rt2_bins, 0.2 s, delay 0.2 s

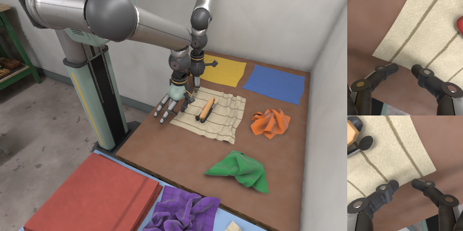R 447 -81 833, 0 -2 -100, -47 -88 1, 18, tips 0 -19 145, 23 103 129, 0 17 147, -23 102 129. L 443 106 833, 1 0 -100, 52 -85 0, 19, tips 0 19 145, 23 -102 129, 0 -18 147, -23 -98 133. Base. Camera 726 -655 1429, -34 63 -70, 89 45 -2

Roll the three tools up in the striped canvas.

0 127 127 125 129 128 155 218 128 128 128 128 128 128 128 128 128 128 128 128 127 128 125 128 128 103 217 128 128 128 128 128 128 128 128 128 128 128 128 128 128 128
